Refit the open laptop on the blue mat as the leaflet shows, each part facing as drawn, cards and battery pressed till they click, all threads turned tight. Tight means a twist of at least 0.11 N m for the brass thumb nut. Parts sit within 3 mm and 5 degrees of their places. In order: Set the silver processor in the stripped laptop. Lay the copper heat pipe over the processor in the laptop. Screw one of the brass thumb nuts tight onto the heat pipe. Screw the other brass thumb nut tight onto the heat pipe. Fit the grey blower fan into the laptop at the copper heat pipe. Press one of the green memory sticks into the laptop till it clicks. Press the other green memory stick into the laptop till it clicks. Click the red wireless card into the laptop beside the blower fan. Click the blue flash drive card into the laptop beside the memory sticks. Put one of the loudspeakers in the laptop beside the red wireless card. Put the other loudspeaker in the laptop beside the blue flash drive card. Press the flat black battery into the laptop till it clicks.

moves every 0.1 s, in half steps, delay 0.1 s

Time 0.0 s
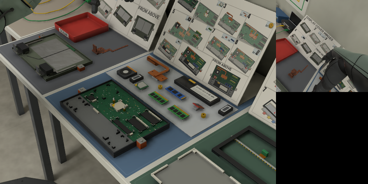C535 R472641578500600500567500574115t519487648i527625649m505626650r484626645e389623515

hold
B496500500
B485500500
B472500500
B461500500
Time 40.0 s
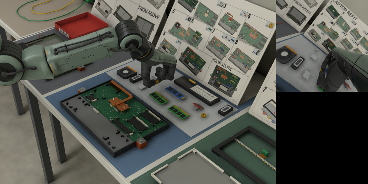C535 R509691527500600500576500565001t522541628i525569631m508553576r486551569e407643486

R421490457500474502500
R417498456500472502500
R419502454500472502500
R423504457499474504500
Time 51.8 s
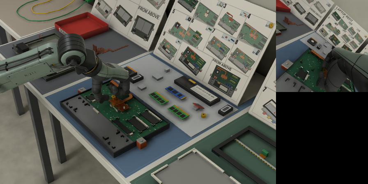C535 R475692508500600499579500561006t523539628i524576631m508552589r486548579e370652477

R494502480
R518502514i500496499
R544500537
R529500528i500497499
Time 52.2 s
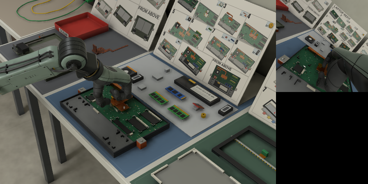C535 R477692505500600500579500561006t522538628i523576631m508552589r486548579e372652477

R497500506i500499500
R479500504t502504499
R478500510i500501500
R482500519t504503500
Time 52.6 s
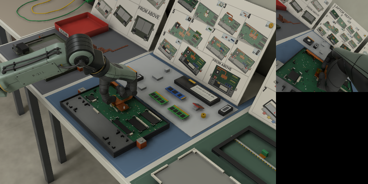C535 R479692508500600500579500561007t520537629i524574631m508552589r486548579e374652478

R492502521
R504502523
R506502520t502505498
R481500490
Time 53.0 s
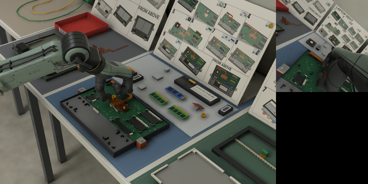C535 R477692512500600500579500561008t523536630i524574630m508552589r486548579e373652478

R456500465
R468500474t499501500
R501498494t498498501
R514500503i500499500
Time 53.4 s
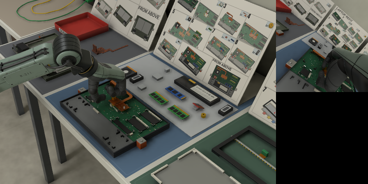C535 R471692508500600500579500561004t524541628i524575631m508552589r486548579e367652477

hold
hold
hold
R509500494i499501501
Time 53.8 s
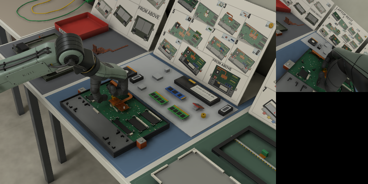C535 R473692509500600500579500561005t522539629i524573630m508552589r486548579e368652477

R517502487
R518502479
R511502472
R499500475
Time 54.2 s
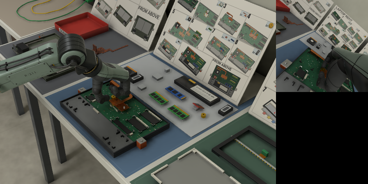C535 R475692507500600500579500561006t522539629i523576632m508552589r486548579e370652477

R493500482i500497499
R518500512i500495498
R544500535
R529500528
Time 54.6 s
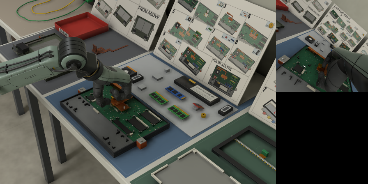C535 R477692505500600500579500561006t522539629i523575631m508552589r486548579e372652477

R497500507i500500499
R479500504t502503499i500501500
R476500510t503502499
R483500517t505502499
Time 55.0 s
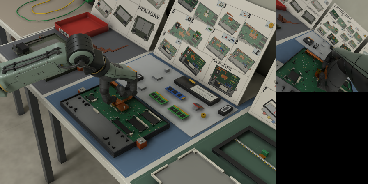C535 R479692508500600500579500561006t519537629i524574630m508552589r486548579e374652478

R494502521t504503499
R504502523
R505500519
R479500490t501506498
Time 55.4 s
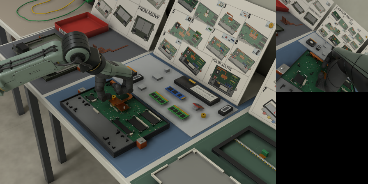C535 R477692512500600500579500561007t524537629i524574630m508552589r486548579e373652478

R456500465t500504498
R470500474t499501500
R503498494t498498501
R521502498
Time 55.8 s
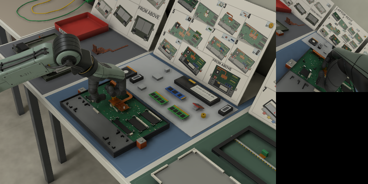C535 R471691508500600500579500561003t524541628i524575631m508552589r486548579e367652477

R524502490
R518500479
R514500468
R502502468i499499500
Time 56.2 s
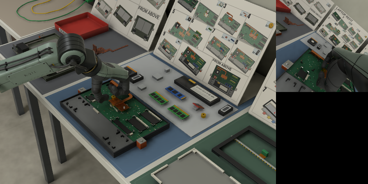C535 R475691508500600500579500562006t523539629i524576631m508552589r486548579e370652477

R496502479i500497500
R518502512i500496499
R544502539i500495499
R529500528
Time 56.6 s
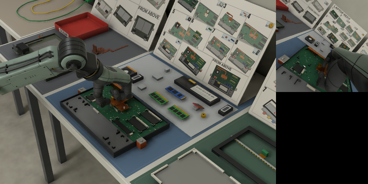C535 R477691504500600500579500561006t523539629i523575631m508552589r486548579e372652477

R499500506i500500499
R481500505i500501500
R478500510t502504499
R483500517t503503499
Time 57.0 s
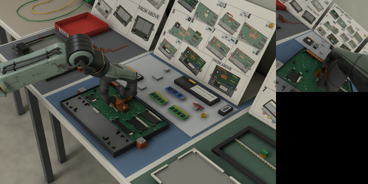C535 R479692508500600500579500561007t520537629i524574630m508552589r486548579e374652478

R494500521t503503499
R504502523
R506502520t504505498
R481500494t503507497
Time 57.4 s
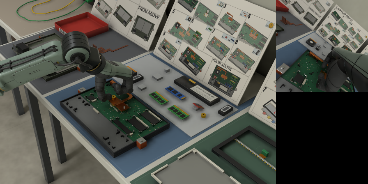C535 R477692511500600499579500561009t522535630i524574631m508552589r486548579e373652478

R457500469t501506498
R470500474t499501500
R501500492t498498501
R521500498t498497501
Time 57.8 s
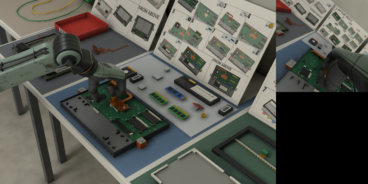C535 R471691508500600500579500561003t524542628i524575631m508552589r486548579e367652477

R524500490
R520500479
R516498468i498504502
R511498461i498505502
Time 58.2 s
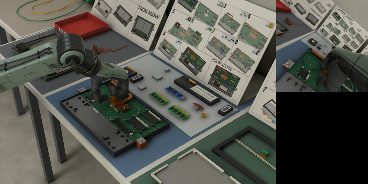C535 R473692509500600500578500562004t523539628i525571629m508552589r486548579e370652477

R510500457i498503502
R514502458i498501502
Ri497498501
Ri496496501
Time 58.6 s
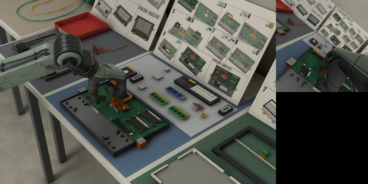C535 R472691507500600500577500564008t522539629i526579631m508552589r486548579e368652477

Ri496495501
Ri496494501
Ri496493500
Ri496493500
R521506463i497492500
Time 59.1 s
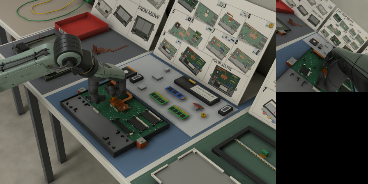C535 R472691507500600500576500564007t522539629i525578631m508552589r486548579e368652477

Ri497492500
R523504464i497492499
R546506482
R571506501i498492499
